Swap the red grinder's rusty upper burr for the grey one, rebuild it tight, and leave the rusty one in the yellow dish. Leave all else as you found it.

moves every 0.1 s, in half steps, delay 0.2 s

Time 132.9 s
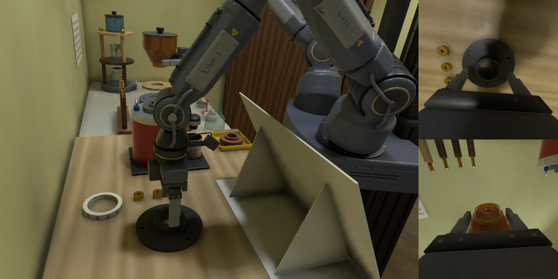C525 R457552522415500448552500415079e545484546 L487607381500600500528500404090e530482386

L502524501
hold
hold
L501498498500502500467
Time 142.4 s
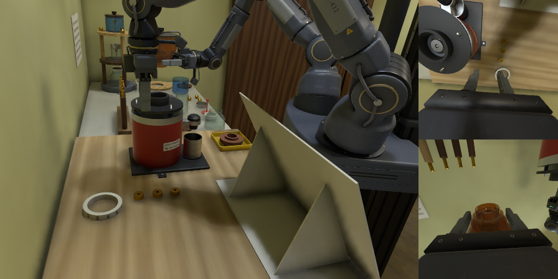C525 R457552522415500448552500415079e545484546 L465565422500600500529500404041e536473409

L499600452
L497602458
L498606465
L499604476
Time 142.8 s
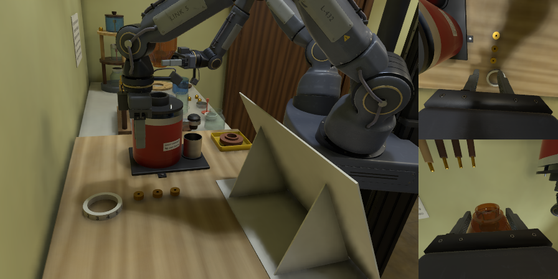C525 R457552522415500448552500415079e545484546 L465584410501600500529499404041e530479404

L501588486
L501570492
L501536496
hold
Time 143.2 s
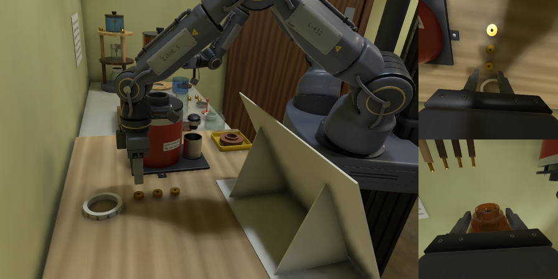C525 R457553522415500448552500415079e545484546 L464604406501600499529499404041e522491402

hold
hold
hold
hold
L503518499501502503500
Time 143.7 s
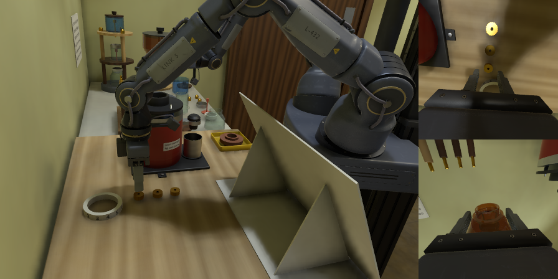C525 R457552522415500448552500415079e545484546 L464607406500600499529499404041e520493402

L503538499
L503550497
L501544498
L502526501
L502508501
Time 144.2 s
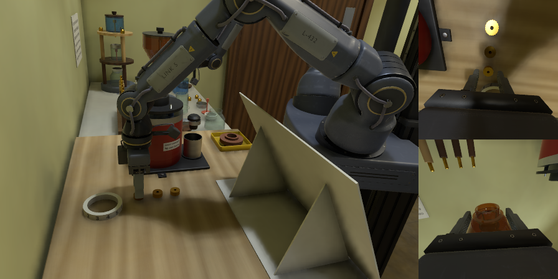C525 R457552522415500448552500415079e545484546 L464613405499600500528500404041e518497402

hold
L503500499500500500478
hold
hold
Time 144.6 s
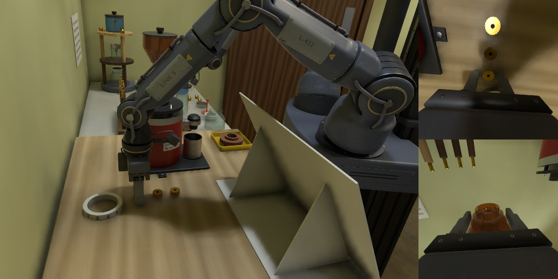C525 R457552522415500448552500415079e545484546 L464617406499600500528500404041e517500402

hold
hold
hold
hold
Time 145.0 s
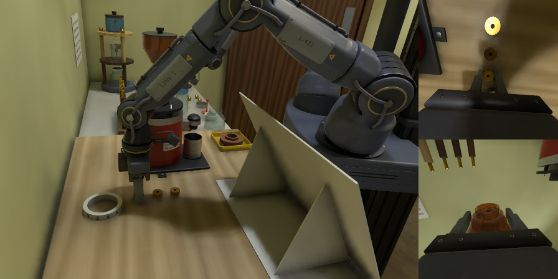C525 R457552522415500448552500415079e545484546 L464617406499600500528500404023e517500402

hold
L503472499
L502444501
L501416503500498500500
L500404506
L498394510500498500500
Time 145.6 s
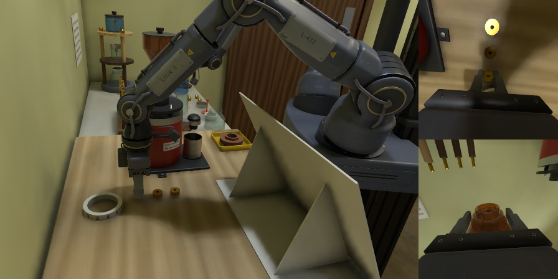C525 R457552522415500448552500415079e545484546 L464612406499600500528500404023e519496402

L497390518500496500500
L495396535500492500500
L491404552501488498500
L489412562501486498500
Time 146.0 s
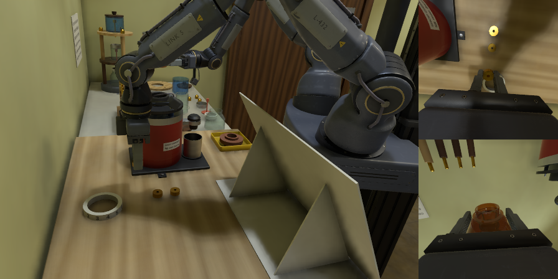C525 R457552522415500448552500415079e545484546 L464592408499600500530500405023e526484403

L487412566500486500500
L489410568500486500500
L488416570500486500500
L484438580500482500500
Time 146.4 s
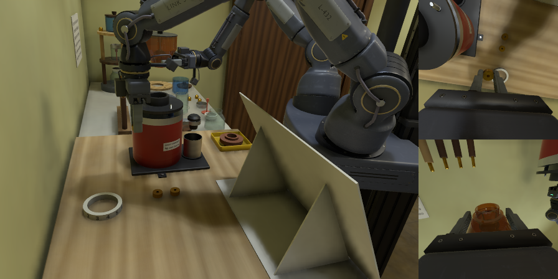C525 R457553522415500448552500415079e545484546 L461573420500600500538500408023e531478409

L481462593502480501500
L479484603502478501500
L481496600500478500500
L486516574500484500500
